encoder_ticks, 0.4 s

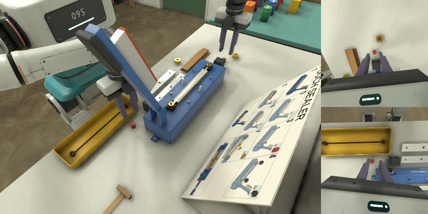R joints 105 25 -101 105 -77 82 -96, 406 -64 868, -2 1 -100, 10 100 1, 34. L joints 115 66 -118 86 100 -85 -69, 474 449 864, 0 0 -100, 100 7 0, 35. Torso joints 268. Camera 804 -300 1385, -48 46 -75, 74 67 -6
3242,2331,898,3245,1173,2978,951,34,3352,2801,705,3027,3187,1075,1267,35,268

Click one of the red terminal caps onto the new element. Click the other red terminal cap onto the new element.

3231,2343,900,3233,1153,2984,819,34,3352,2800,705,3026,3187,1075,1267,35,268
